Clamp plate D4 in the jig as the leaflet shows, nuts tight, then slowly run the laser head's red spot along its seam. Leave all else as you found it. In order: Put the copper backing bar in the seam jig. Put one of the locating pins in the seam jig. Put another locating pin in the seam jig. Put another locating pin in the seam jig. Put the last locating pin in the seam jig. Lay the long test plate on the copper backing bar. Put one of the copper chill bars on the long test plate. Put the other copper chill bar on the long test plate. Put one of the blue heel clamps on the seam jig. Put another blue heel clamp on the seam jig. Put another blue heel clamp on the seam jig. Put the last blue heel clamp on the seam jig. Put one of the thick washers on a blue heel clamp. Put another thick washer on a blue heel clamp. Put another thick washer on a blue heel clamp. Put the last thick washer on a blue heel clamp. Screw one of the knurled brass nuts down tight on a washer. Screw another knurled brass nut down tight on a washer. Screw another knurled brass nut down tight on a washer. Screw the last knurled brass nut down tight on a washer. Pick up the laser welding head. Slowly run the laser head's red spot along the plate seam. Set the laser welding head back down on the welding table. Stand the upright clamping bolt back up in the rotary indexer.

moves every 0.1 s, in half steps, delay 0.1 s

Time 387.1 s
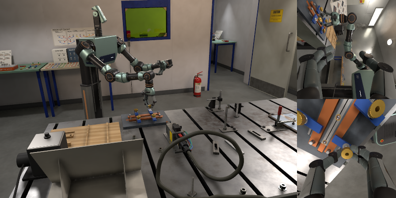C520 R498657639500600500424500565020t500481645i512516646m488518647e425603672 L515605725449504414492400500064t500541646i512460647m488460647e471615803

R498502498
R497506494498500500500
R497506496
R496506499
R498504500
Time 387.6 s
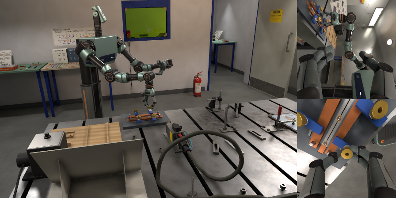C520 R498658639500600499424500565020t500481645i512516646m488518647e425602671 L515605725449504414492400500064t500541646i512460647m488460647e471615803

R498504500
R496504499
R496506501
R496504501
hold
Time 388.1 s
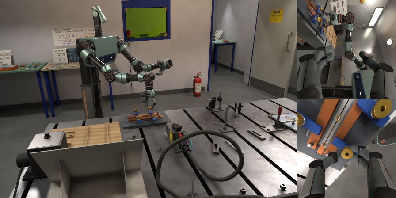C520 R498660639500600499424500565020t500481645i512516646m488518647e425603671 L515605725449504414492400500064t500541646i512460647m488460647e471615803

R498500500
hold
hold
R498500500500546498500t500522490i500483493m500480491
R498500498500594498500t500523490i500482493m500479491
